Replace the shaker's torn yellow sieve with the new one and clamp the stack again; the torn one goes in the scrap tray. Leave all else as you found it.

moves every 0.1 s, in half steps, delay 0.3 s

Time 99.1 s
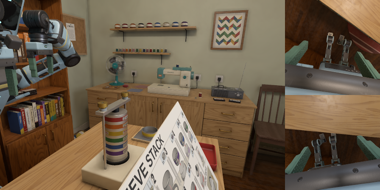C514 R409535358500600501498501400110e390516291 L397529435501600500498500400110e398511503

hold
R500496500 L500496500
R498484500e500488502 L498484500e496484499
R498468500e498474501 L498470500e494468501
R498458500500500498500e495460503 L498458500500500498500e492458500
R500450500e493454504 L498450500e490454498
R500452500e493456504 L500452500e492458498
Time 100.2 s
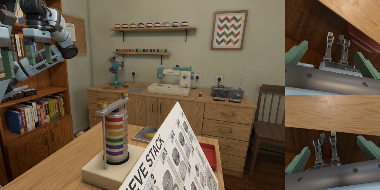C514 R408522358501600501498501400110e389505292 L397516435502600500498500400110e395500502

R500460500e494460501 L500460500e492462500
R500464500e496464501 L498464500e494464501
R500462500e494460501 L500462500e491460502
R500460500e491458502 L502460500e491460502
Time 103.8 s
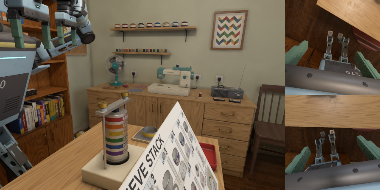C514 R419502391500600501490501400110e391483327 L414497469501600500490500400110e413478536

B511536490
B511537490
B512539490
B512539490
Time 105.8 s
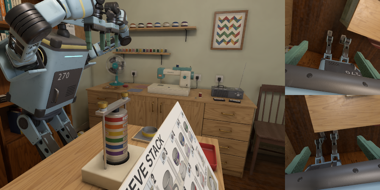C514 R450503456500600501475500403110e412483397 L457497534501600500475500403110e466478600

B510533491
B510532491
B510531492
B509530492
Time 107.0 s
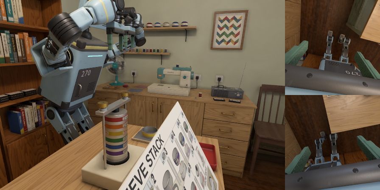C514 R468502485500600500468500405110e425483430 L481497563501600500468500405110e495478628

B505515496
B504514497
B503512497
B503510497
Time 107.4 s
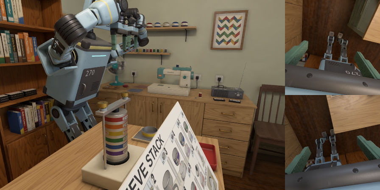C514 R472502491500600500466500406110e429483437 L486497568501600500466500406110e501478634

B503508498
B502506499
B501503499
B500502499
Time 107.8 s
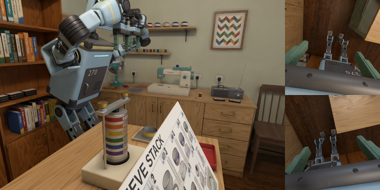C514 R474502495500600500465500406110e431483441 L489497571501600500465500406110e505478637

B501502498
B505503495
B510507490
B516511484
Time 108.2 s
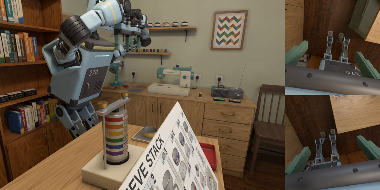C514 R475502495500600501465500406110e431483442 L490497572501600500465500406110e507478638

B521514478
B526517473
B530520469
B534523465
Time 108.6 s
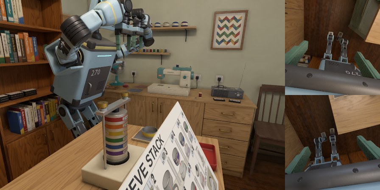C514 R478502494500600501462501408110e432483442 L496497570501600500461500408110e513478636

B538526460
B542528456
B545529453
B548531451
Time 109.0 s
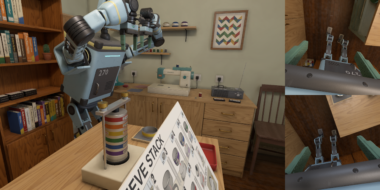C514 R486502490500600501453501412110e435483443 L511497564501600500452500412110e534478628

B551533449
B553534446
B554534444
B555534444
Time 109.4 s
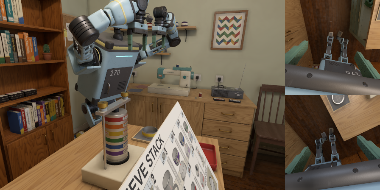C514 R497502482500600501440501420110e440483444 L533497552501600500440500420110e564478613

B555535443
B555535443
B554535444
B553534445
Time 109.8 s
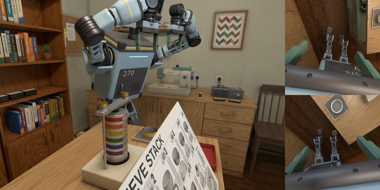C514 R509502471500600500427500431110e446483443 L556497534501600499427500431110e597478589

B552533447
B550532449
B547531451
B544529454
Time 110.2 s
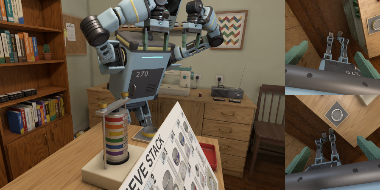C514 R518502459500600500417500445110e451483442 L576497512500600499416500445110e625478559

B541527458
B537524462
B533522466
B528519471
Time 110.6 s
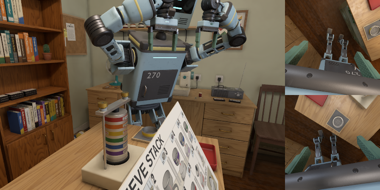C514 R525502447500600500409500458110e456483440 L589497491500600499409500458110e646478529

B523516475
B518513480
B514510485
B509506491
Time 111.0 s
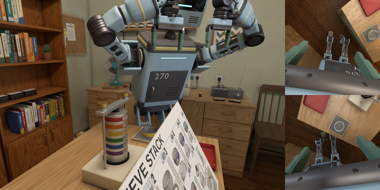C514 R528503438500600501406500467110e459483438 L597497475500600499406500467110e657478507

hold
hold
hold
hold
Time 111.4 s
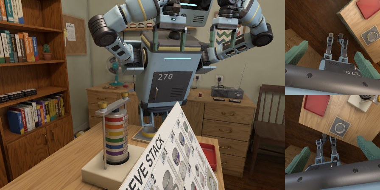C514 R529503434500600501404500471110e460483437 L599497469500600499404500471110e662478496

hold
hold
hold
hold
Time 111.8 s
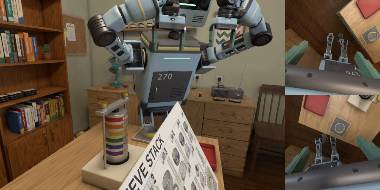C514 R529502435500600500404500471110e460483437 L599497470500600499404500471110e662478496

R487512493500530500500e474484516
R475522482500562500500e451466534
R470522479500576500500e450464538
R470518479500582500496e460476530
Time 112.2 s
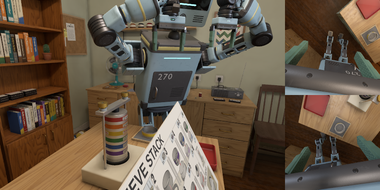C514 R529503434500600500404500474110e460483437 L599497470500600499404500471110e662478496

R472516481500584500500e469492519
R473512482500584500489e474496516
R475512482500586500500
R477512484500586500492
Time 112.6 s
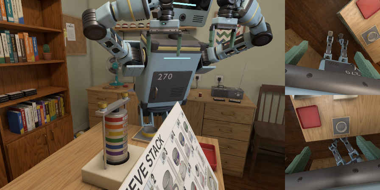C514 R523507430500600500403500525107e451477444 L599497470500600499404500471110e662478496

R477512484500586500500
R477514484500586500492e480498514
R479512485500584500500e482496514
R481512485500584502492e485496513
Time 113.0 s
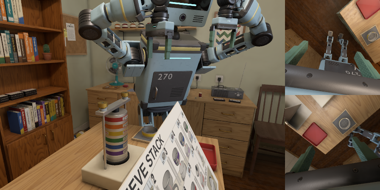C514 R517510426500600501438500579088e446477447 L599497469500600499404500471110e662478496

R481512485500586502500e485498511
R480512487498586500492e485498511
R480512487498586500500e485500511
R480512487500586500492e490498510
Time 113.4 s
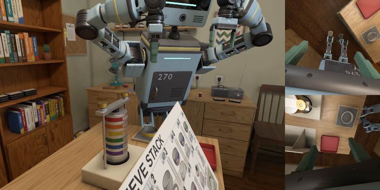C514 R512513423500600501507499600072e442476449 L599497469500600499404500471110e662478496

R481512485500584500500e490498510
R481510485500584500493e490498510
R480514487500586500500e490500508
R481512485500586500500e490502506
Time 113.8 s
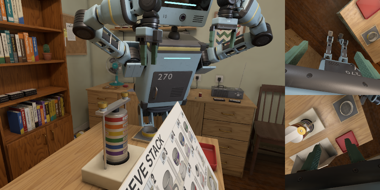C514 R507516420501600500567499575056e439476452 L599497469500600499404500471110e662478496

R479512485500586502500e490514500
R479514485501586502500
R479512485500586500500
R479510485500584500500
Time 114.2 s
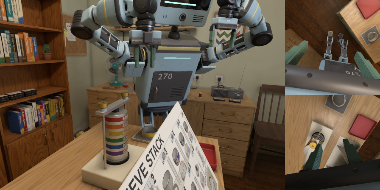C514 R504518417501600500596499527049e436476454 L599497469500600499404500471110e662478496

R477512484500584500500e489514502
R477512482500586500500e489514502
R475512482500586500500
R475512482500586502500
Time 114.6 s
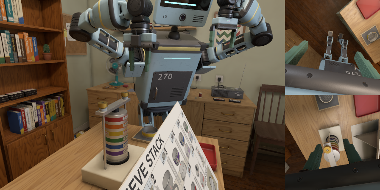C514 R498521413501600501589500455049e434479454 L599497469500600499404500471110e662478496

R472516481500584502500
R470518479500582500500e487520501
R472522479500578500500
R473522482500566500500
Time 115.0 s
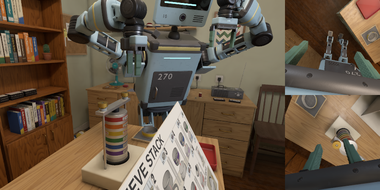C514 R493524409500600500543500410049e432481455 L599497469500600499404500471110e662478496

R484514490500538500500
hold
R500500500500502500500
hold
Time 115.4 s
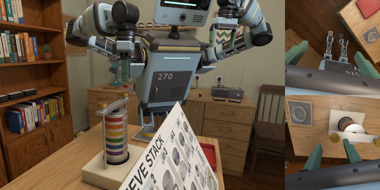C514 R487529405501600500491500400049e429485455 L599497469500600499404500471110e662478496

hold
R499520496
R497542493500500502500
R497554495
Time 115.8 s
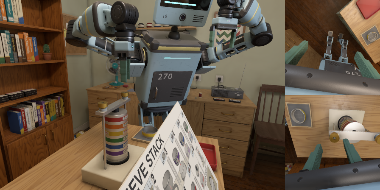C514 R486529405501600500489500401049e429485456 L599497469500600499404500471110e662478496

R497552495
R499542498
R500526500
R502512500
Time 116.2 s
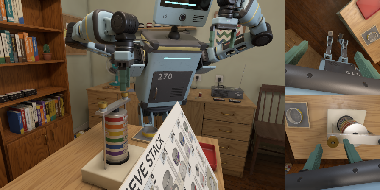C514 R486536404500600500489500401049e428488455 L599497469500600499404500471110e662478496

R500504500
hold
R500500500500500500469
hold
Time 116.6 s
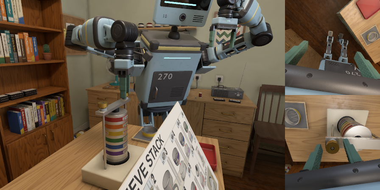C514 R486543403500600500489500401049e428490454 L599497469500600499404500471110e662478496

hold
hold
hold
hold
